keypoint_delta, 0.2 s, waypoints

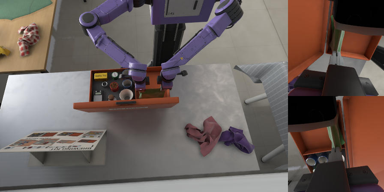R -19 954 455, 7 100 1, 6 0 -100, 2. L 96 953 463, -8 100 0, -6 0 100, 3. Base. Camera 1111, -1 92 40, 100 1 0

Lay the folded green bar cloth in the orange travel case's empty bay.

R501511517501500496500500505 L501511517501500496500500505
